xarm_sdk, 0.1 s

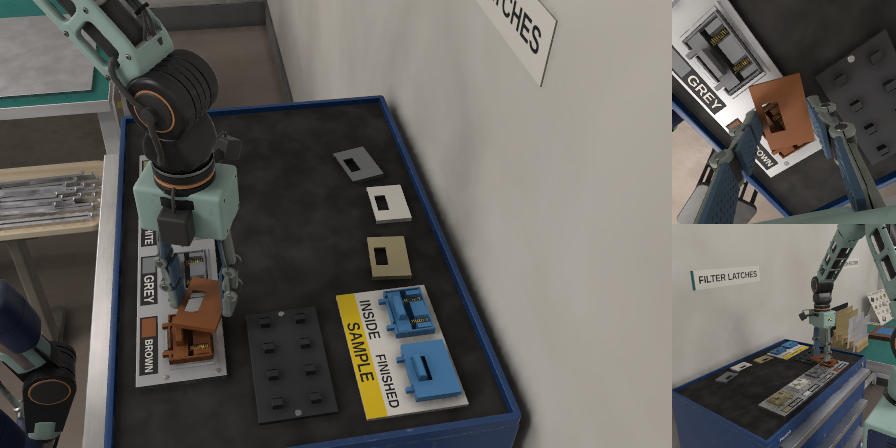R 421 -224 60, 0 0 -100, 94 -35 0, 52. Camera 454 -837 716, 15 73 -67, 98 -18 2
arm.set_servo_cartesian([421.0, -224.1, 60.0, -179.9, 0.0, 69.4])
arm.set_gripper_position(319)

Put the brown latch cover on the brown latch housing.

arm.set_servo_cartesian([411.4, -236.7, 60.0, -179.9, 0.0, 78.7])
arm.set_gripper_position(305)
